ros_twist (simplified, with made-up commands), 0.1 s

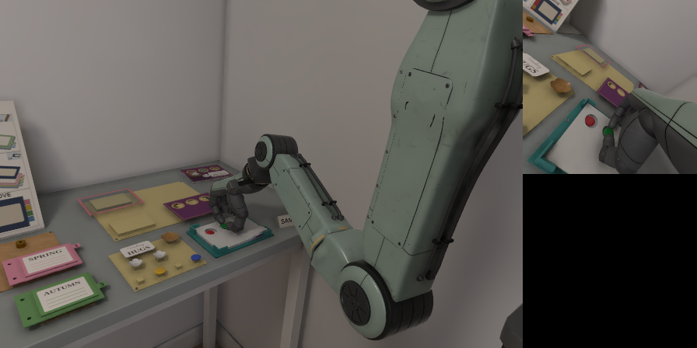R 548 -40 6, 2 0 -100, 100 6 2, 6, tips 22 38 129, 24 71 131, 8 54 76, -14 51 68. Base. Camera -110 393 461, 72 -58 -37, -60 -80 8

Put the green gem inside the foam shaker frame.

twist: {linear: {x: 0.000, y: 0.000, z: 0.000}, angular: {x: 0.00, y: 0.00, z: 0.00}}
gripper: {position: 0.007}
thumb: {thumb_x: 0.000, thumb_y: 0.000, thumb_z: 0.000}
index: {index_x: 0.000, index_y: 0.000, index_z: 0.000}
middle: {middle_x: 0.000, middle_y: 0.000, middle_z: 0.000}
ring: {ring_x: 0.000, ring_y: 0.000, ring_z: 0.000}
cmd_vel: {linear: {x: 0.000, y: 0.000}, angular: {z: 0.00}}
